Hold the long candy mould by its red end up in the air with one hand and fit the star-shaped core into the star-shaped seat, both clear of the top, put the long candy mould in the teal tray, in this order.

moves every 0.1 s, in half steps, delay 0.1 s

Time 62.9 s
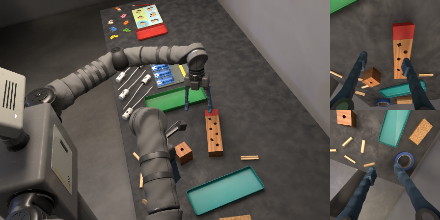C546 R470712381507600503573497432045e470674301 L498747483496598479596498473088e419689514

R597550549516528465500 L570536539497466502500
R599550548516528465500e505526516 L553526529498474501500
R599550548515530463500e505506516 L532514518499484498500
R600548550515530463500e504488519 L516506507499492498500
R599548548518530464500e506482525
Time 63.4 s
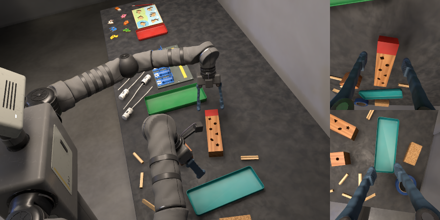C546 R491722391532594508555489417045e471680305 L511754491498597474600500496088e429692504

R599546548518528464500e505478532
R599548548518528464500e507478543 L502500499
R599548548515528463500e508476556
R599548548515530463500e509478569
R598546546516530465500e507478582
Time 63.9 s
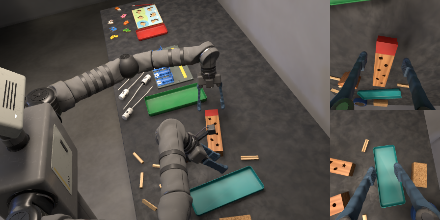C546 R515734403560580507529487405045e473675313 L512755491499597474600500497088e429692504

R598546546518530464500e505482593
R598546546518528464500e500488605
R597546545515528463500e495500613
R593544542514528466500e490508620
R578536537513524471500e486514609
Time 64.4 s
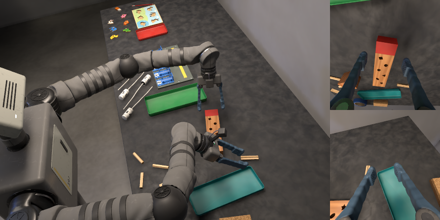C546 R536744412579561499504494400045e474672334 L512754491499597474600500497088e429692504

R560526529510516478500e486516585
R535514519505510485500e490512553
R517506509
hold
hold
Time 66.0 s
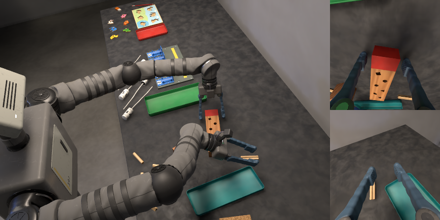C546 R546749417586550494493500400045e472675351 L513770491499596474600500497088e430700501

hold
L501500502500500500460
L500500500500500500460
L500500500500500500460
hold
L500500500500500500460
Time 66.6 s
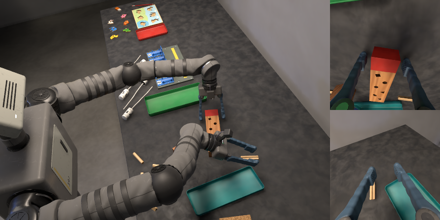C546 R546749417586550494493500400045e472675351 L513771491499596474600500497084e430700501

L500500500500500500460
L500500500500500500490
L500500500500500500490
L500500500500500500490
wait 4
L500490500504500500500
L498480501512500500500
L499462503521500499500
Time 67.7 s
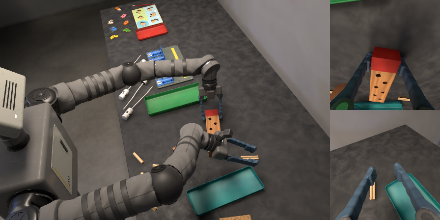C546 R546749417586550494493500400045e472675351 L513771491499597474600500497059e430700501

L500448504528500500500e496472512
L501432506535500500500
L501420506542500500500
L500414504544500499500
L499416505544500499500
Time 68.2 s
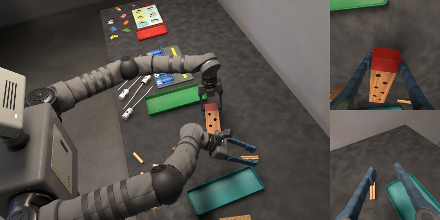C546 R546749417586550494493500400045e472675351 L513759492500600497600500497059e429693503

L499420505544500499500
L500424504545500501500
L500428504545500501500
L501432506545498501500e523430461
L500436507545498501500e521426457
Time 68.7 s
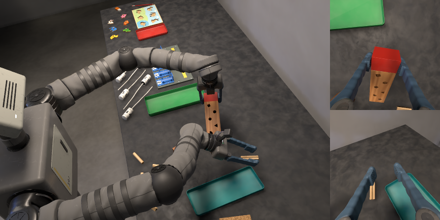C546 R546749417586550494493500400045e472675351 L513742493501595531600500497059e433679500

L500438504545500501500e520422448
L500442504546500498500e520428444
R499500503 L500444504546500498500
R497506514e494496517 L500440504544500499500
R493512527e489496537 L499430503542500500500
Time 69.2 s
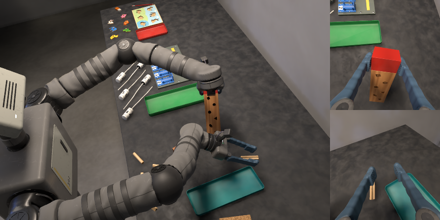C546 R546749417586550494493500400045e472675351 L513730494502578562600500497059e437664489

R487518552e482508560 L497414502539500500500
R485522568 L491402496538502498500
R485522568 L480392486536504497500
R488518554 L468388477533508497500
R492508530 L453388465527514495500
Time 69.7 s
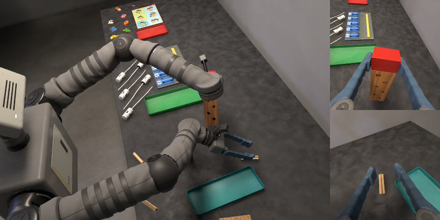C546 R544753428586550493493500400045e468678363 L511711494504555583600499495059e438651478

L442388458525518494500
L432392452523520496500e440392478
R500500500 L428392450523520496500
L428394450523520496500
L430394449523520496500
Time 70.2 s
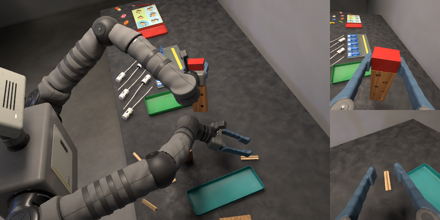C546 R543754432586550494493500400045e467680366 L499688486518537591598498481059e427629474

L429394447523520496500e420406452
L429396447523520496500
L433402451523518496500
L445416459519516496500
L460436468514512496500
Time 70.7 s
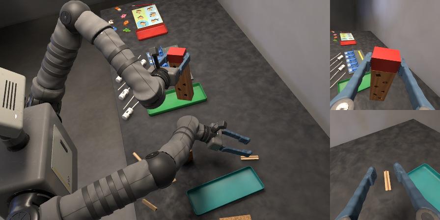C546 R543754432586550494493500400045e467680366 L483665475534520592594499465059e410609465

L472456477511508498500
L485476486506504499500
hold
hold
L500498500
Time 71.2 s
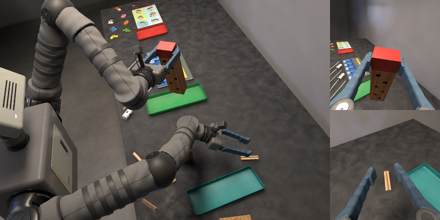C546 R543754432586550494493500400045e467680366 L477656471540512591592500460059e401603461

hold
R500502500
R500512500
R498526501
R498546501
R498564501
R500568500
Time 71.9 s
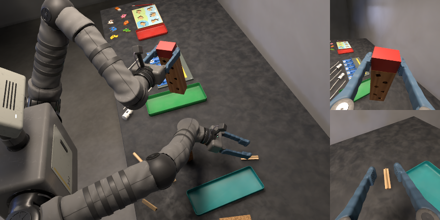C546 R543759432586550494493500400045e467683367 L477656471540512591592500460059e401603461

R498562501
R498544501502498499500
R498528501
R500514500
hold
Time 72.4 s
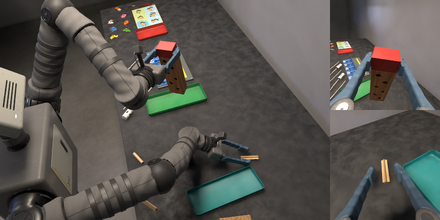C546 R543770432586550494493500400045e465692369 L477656471540512591592500460059e401603461

hold
R499500498500500500460
R499500498500500500460
R500498500500500500460
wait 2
R500500500500500500466
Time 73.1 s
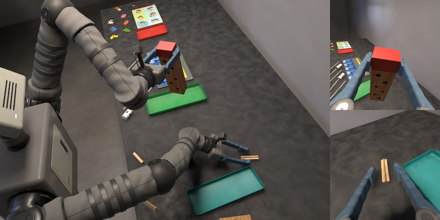C546 R543770432586550494493500400034e465693369 L477656471540512591592500460059e401603461

hold
hold
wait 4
R500490500 L507496489501502497500
R499478498 L517492478500504496500
R499456498501498502500 L534484456496508493500e515506486
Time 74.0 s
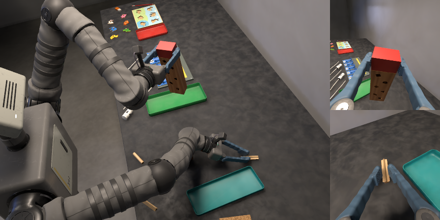C546 R543770432586550494494500400015e465693369 L478656470540512591592499460059e401603461

R497440495504496502500 L547476439494512490500e523510479
R494424490509492504500 L563470418491514485500e528512469
R489418481516488507500 L572466403491516482500e534516459
R484418473524482509500 L581464393489518481500e537518452
R478422467530478510500e531428369 L582462392489520481500e538522451
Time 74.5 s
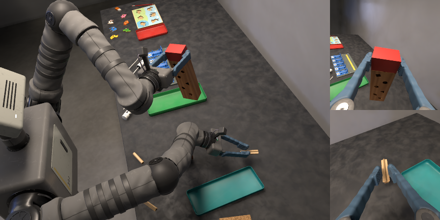C546 R542757431586552500498505400015e469681360 L488651456548514587588489453059e407606456

R474426464533474513500e522434358 L581462393489520481500e530520442
R473428463536472513500e513440355 L580462396490520480500e527518437
R472428461536472513500e503456349 L573464405491518482500
R470428462536472513500e494474347 L565468414492516484500
R470428462536470513500e487492347 L548476436493512488500
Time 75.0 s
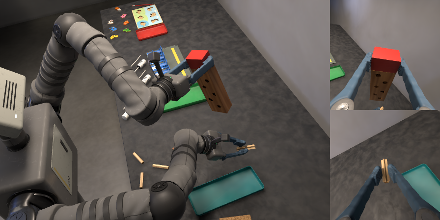C546 R536741423579555528514529405015e473667331 L506643433561514578578473444059e414610443

R470426462536470513500 L534482456497508490500
R472426461536470513500 L517490478
R472426461536470513500
R472426461536470513500e458508380 L502498499
R471426459536470513500e454500392 L500498500
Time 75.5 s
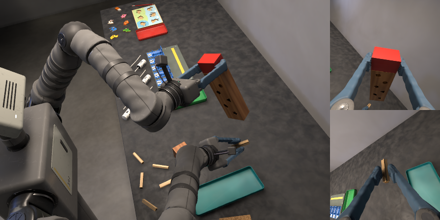C546 R530725415564551557528554421015e469667300 L513640424566512574573467440059e417613438

R469424460538470512500e453488407
R471424459536472513500 L500498500499500498500
R469424460536472513500
R471424459536472513500
R473422458538470512500
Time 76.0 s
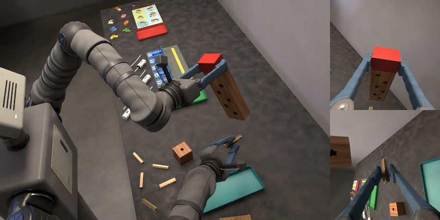C546 R523709406546537581536575445015e458663281 L513640424566512574573467440059e417613438

R474422457538472512500e464438482
R473424458536472513500e470462481
R472428461533472513500e478494476
R479438468530474510500e488514477
R484450477524480509500e495520484
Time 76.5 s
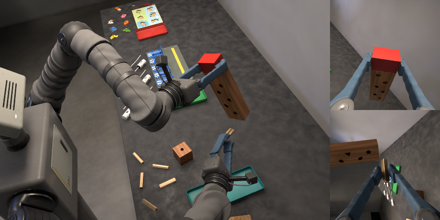C546 R517692397525516596537590476015e451652275 L513640424566512574573467440059e417613438

R493466488516486507500e501516495
R500476496512492504500e504510500
R501488502505496501500
hold
hold
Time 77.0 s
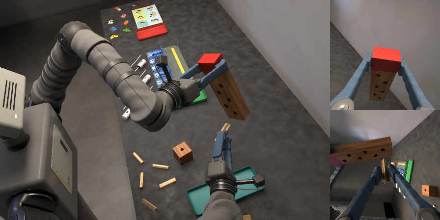C546 R515684394514505599535593491015e450655273 L513640424566512574573467440059e417613438

hold
R504500507
R511498514
R519496528500498500500
R527494537
R527494537
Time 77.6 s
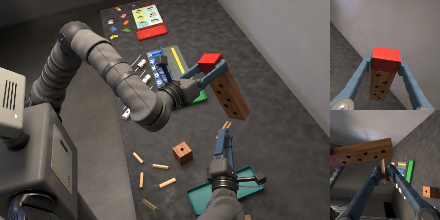C546 R517684397514505599535593491015e452655276 L513640424566512574573467440059e417613438

R524494532
R517496520
R510498513
hold
hold
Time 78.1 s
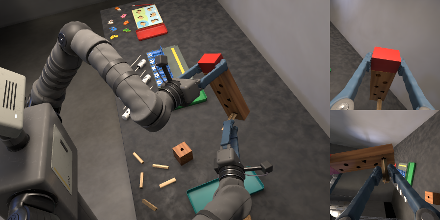C546 R521683403513505599535593491015e457654282 L513640424566512574573467440059e417613438

hold
R500498504
R503498505502498499500
R504498507
R504500507
R505498509
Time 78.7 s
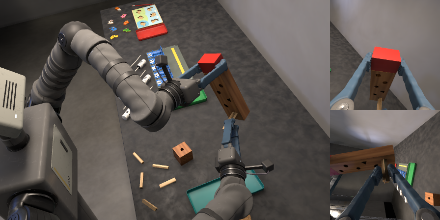C546 R522683404513504599535593492015e457654283 L513640424566512574573467440059e417613438

R505498509
hold
hold
hold
R499502498503500498500
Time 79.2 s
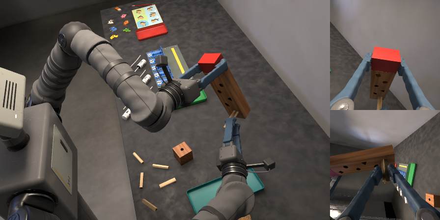C546 R523683405513504599535593492015e458654285 L513640424566512574573467440059e417613437

R497502495505498497500
hold
R498502497
hold
hold
hold
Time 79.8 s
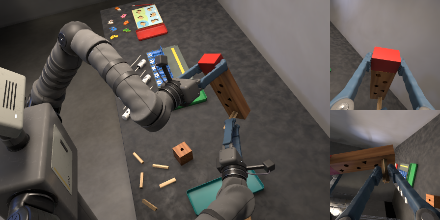C546 R523683404512501599536593494015e458656284 L513640424566512574573467440059e417613438

R501500502
hold
R503498505
R503498505
R505498509
R507498508
hold
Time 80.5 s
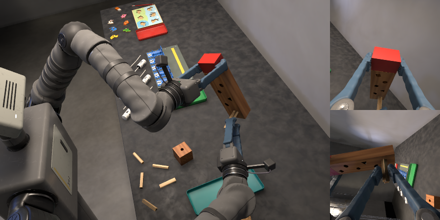C546 R523683405512502599536593494015e459656285 L513640424566512574573467440059e417613437

R502500503
hold
hold
hold
R502500503
R504498507
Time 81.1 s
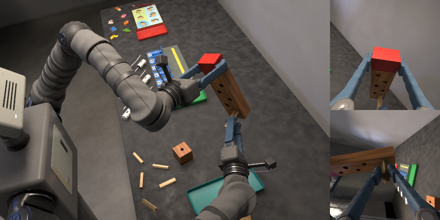C546 R524683406512501599536593494015e459656286 L513640424566512574573467440059e417613438

R507498512
R509498515502500499500
R510498517
R512498516
R511498514
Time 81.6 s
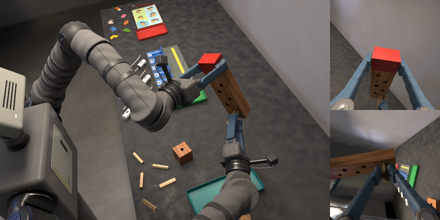C546 R526682409511500599537593496015e461657288 L513640424566512574573467440059e417613438

R509498511
R506498506
hold
R501500502
hold
hold
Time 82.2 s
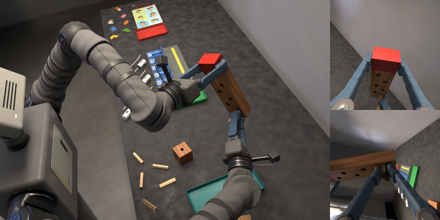C546 R527682411512500599537593495015e462657290 L513640424566512574573467440059e417613438

R500500500500500500525
hold
hold
hold
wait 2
R497500499
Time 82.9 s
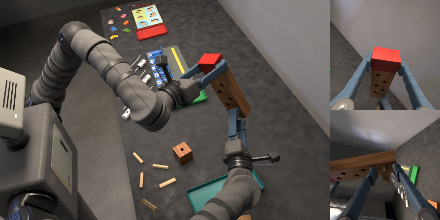C546 R527682411512500599537593495040e462657290 L513640424566512574573467440059e417613438

R490502487
R480506470 L499500498
R470510443 L500512496499504503500
R464510421 L500526488500508507500
R471508401 L502554480498514515500
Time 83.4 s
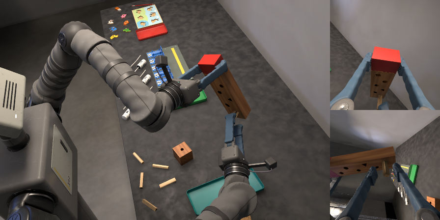C546 R524683405512500599537593495040e460657286 L513641423567513573573468439059e417613438

R476504391e449514419 L503576470496518521500
R486500383e445522421 L503598463495524526500e519516524
R487500384 L504610460495526531500e523520526
R489500400 L502616457495530534500
R491502424 L502620457493530535500
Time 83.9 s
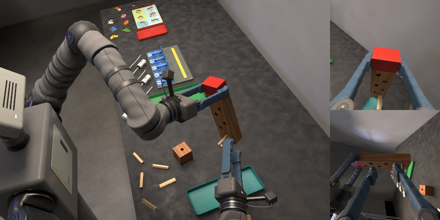C546 R519684381512500599537593495040e448660269 L513660417574528561567479429059e421616443

R495500456 L503620458493530535500
L502618457495530534500
R500500496 L502618457495530534500
L502618457495530534500
L502618457495530534500e546566530
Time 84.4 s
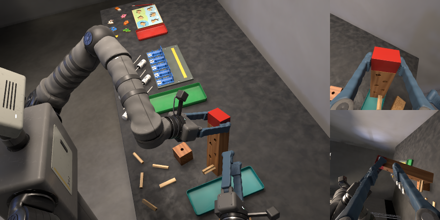C546 R518684373512500599537593495040e443661263 L514686407575550543553491416059e429625449

L502618457495530534500
L499616459494526532500
L497614464496522528500
L501606474496518521500
L508596486497512518500
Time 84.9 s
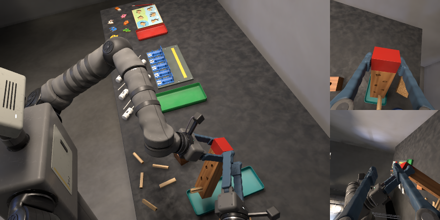C546 R518684373512500599537593495040e444661263 L514712398568568527537499407059e438640454

L527584502495506515500
L544572515494502517500
L560568522492502519500e525572515
L567568525492502521500
L566580524492502521500
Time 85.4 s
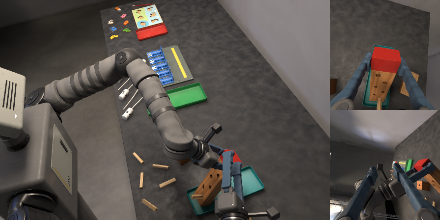C546 R518684373512500599537593495040e444661263 L522729400559578521533500406059e444653456

L561586524493500520500
L551592518493500520500
L542598515492500519500
L532604511492500519500e512592474
L524604509492500519500e509590469
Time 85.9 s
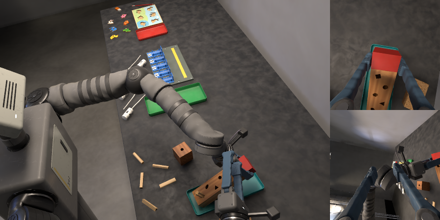C546 R518684373512500599537593495040e444661263 L534749404544588516534500406059e448670453

L515596505494502517500e504580467
L508582502496502512500
L503560501498500508500
L502542499499500505500
L502524499
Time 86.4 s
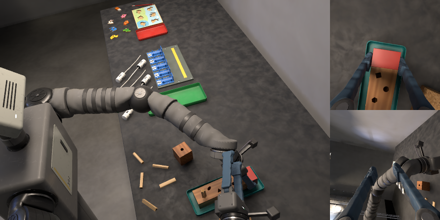C546 R518684373512500599537593495040e444661263 L537767405533594512533500406059e449687446

L499516498
L499506498500500500500
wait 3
L500502500500500500511
hold
hold
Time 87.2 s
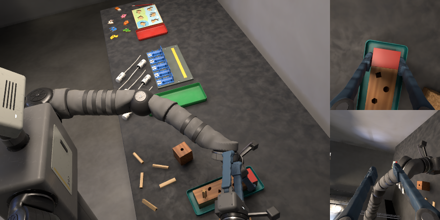C546 R518684373512500599537593495040e444661263 L537769405532594511533500406059e449689444

hold
hold
hold
L500494500
L500486500
L503466501500500500520
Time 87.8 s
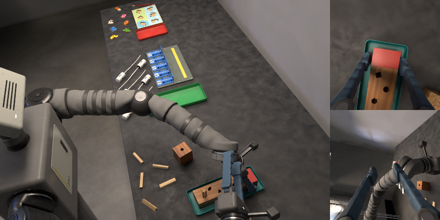C546 R518684373512500599537593495040e444661263 L537769405532594511533500406070e449689444

L508444502
L515422505
L520408507
L521412508
L519428508
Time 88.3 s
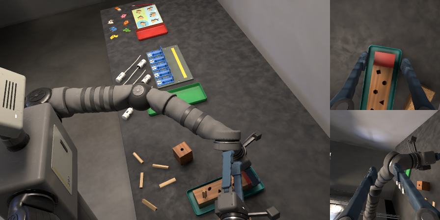C546 R518684373512500599537593495040e444661263 L540755406533594511533500406090e449682444

L512454504
hold
hold
hold
L501500502
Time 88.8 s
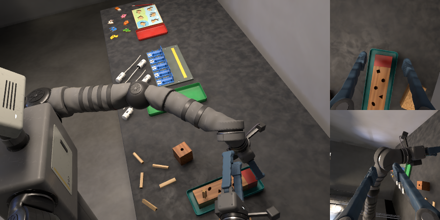C546 R518684373512500599537593495040e444661263 L542747406532594511533500406090e449678442

hold
hold
hold
hold
hold
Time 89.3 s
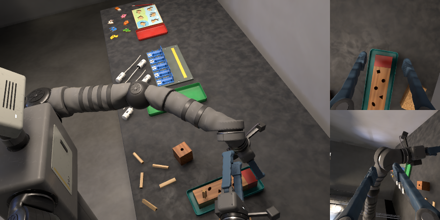C546 R518684373512500599537593495040e444661263 L542747407532594511533500406090e449678442

hold
hold
hold
hold
hold
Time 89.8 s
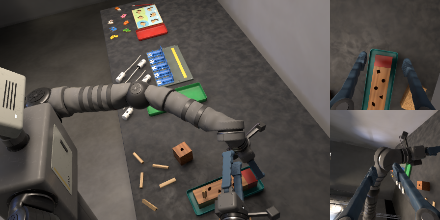C546 R518684373512500599537593495040e444661263 L542747407532594511533500406090e449678442

done
